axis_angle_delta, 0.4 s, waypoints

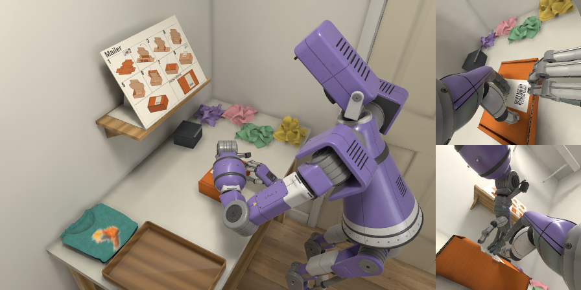R 409 77 887, 91 4 -41, 41 1 91, 15, tips 15 32 124, 21 62 125, 4 62 125, -12 63 122. L 479 105 865, -9 9 -99, -69 71 13, 60, tips 15 -9 124, 21 -83 125, 4 -84 125, -12 -85 122. Base. Camera -99 953 1875, 46 -62 -64, -80 -60 1

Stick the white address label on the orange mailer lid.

right position: 0.7 -2.7 1.1; rotation: -0.04 1.00 -0.07 14.2; gripper: 1.5; thumb: 0.0 0.1 0.0; index: 0.0 0.0 0.1; middle: 0.0 -0.1 0.0; ring: 0.0 0.0 0.0
left position: -0.1 0.1 -0.4; rotation: 0.47 0.88 0.05 0.8; gripper: 6.2; thumb: 0.0 0.0 0.0; index: 0.0 -0.2 0.0; middle: 0.0 -0.3 0.1; ring: 0.0 0.0 0.0
base: 0.0 0.0 0.0
